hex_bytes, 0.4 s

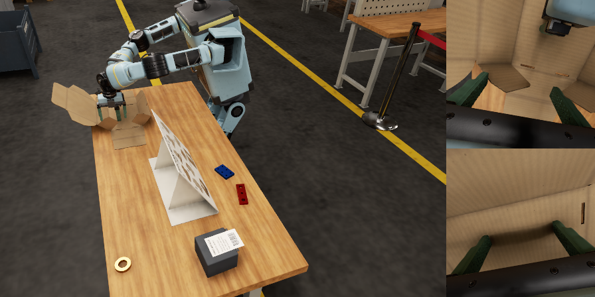R -548 996 1561, -1 100 0, -33 0 94, 103. L -521 919 1410, -3 100 -1, 94 3 33, 104. Base. Camera 1810, 2 62 79, 100 -3 0

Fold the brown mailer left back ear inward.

8008008008008008000DF7DF98276154D7DC899000800800800
